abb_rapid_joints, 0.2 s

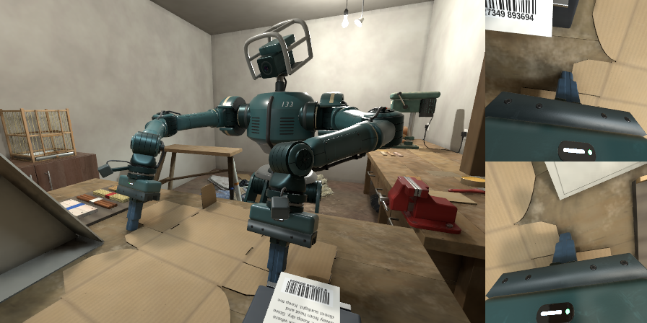R joints 86 28 -93 68 -105 72 -133, 636 -185 15, 30 -3 -95, -6 -100 2, 0. L joints 86 28 -95 62 -100 68 -146, 654 201 15, 31 -1 -95, -6 -100 -1, 0. Torso joints 324. Base. Camera 970 302 298, -87 -44 -23, -45 89 -1
T_ROB_R: MoveAbsJ [85.5,27.5,-93.2,67.6,-105.3,71.8,-133.5], vmax, fine, tool0;
T_ROB_R: g_MoveTo 0.0;
T_ROB_L: MoveAbsJ [86.3,27.6,-94.8,61.8,-100.0,67.7,-146.4], vmax, fine, tool0;
T_ROB_L: g_MoveTo 0.0;
Set_torso [323.7];
Set_base [0.0,0.0,0.0];

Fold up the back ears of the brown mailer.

T_ROB_R: MoveAbsJ [85.4,26.5,-93.2,67.1,-105.2,71.6,-133.1], vmax, fine, tool0;
T_ROB_R: g_MoveTo 0.2;
T_ROB_L: MoveAbsJ [86.4,27.1,-94.8,61.6,-100.0,67.8,-146.1], vmax, fine, tool0;
T_ROB_L: g_MoveTo 0.1;
Set_base [0.1,0.1,0.0];
